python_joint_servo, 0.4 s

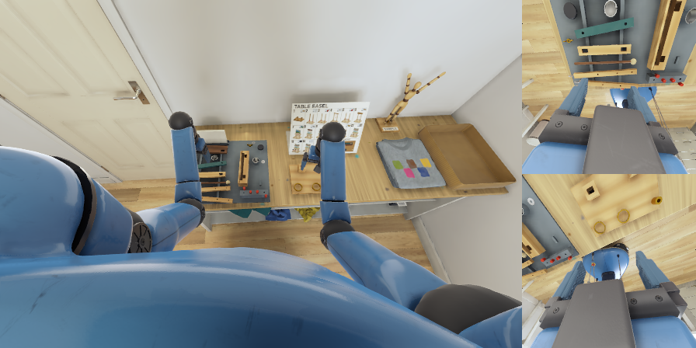R joints -11 22 92 0 -114 11, 544 -124 1012, 0 0 -100, 0 -100 0, 94. L joints 22 18 94 0 -112 -21, 503 389 991, 0 -1 -100, 2 -100 1, 74. Torso joints 801. Base. Camera 94 14 1708, 47 10 -88, 21 -98 0
right.servo_j([-0.196, 0.376, 1.611, 0.000, -1.988, 0.196])
right.gripper.move(0.094)
left.servo_j([0.391, 0.316, 1.633, 0.006, -1.950, -0.368])
left.gripper.move(0.074)
torso.move(0.801)
base.move(0.000, 0.000, 0.000)

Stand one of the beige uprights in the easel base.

left.servo_j([0.420, 0.289, 1.551, 0.061, -1.882, -0.161])
left.gripper.move(0.037)
